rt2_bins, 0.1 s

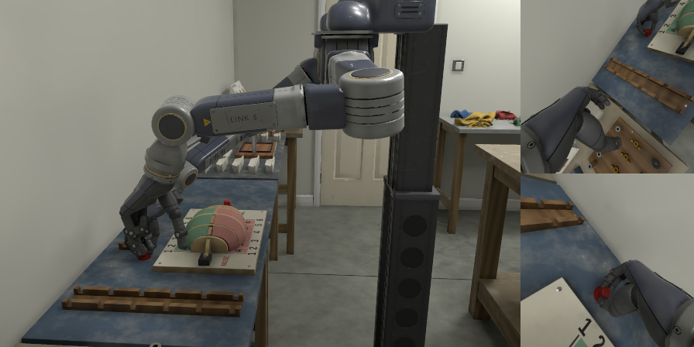R 588 79 4, 0 0 -100, 93 36 0, 14, tips 16 32 124, 24 62 125, 6 60 125, -10 40 63, -21 39 57. L 414 459 201, -25 8 -97, -91 33 26, 66, tips 15 -6 124, 24 -87 126, 6 -88 125, -10 -40 66, -21 -39 60. Base. Camera 171 1220 553, 8 -96 -27, -100 -9 -1

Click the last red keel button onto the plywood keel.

0 115 132 137 128 128 121 254 128 128 128 128 128 128 128 128 128 128 128 127 128 128 128 128 128 128 128 128 128 79 128 128 128 128 128 128 128 128 128 128 128 128 128 128 128 128 128 128
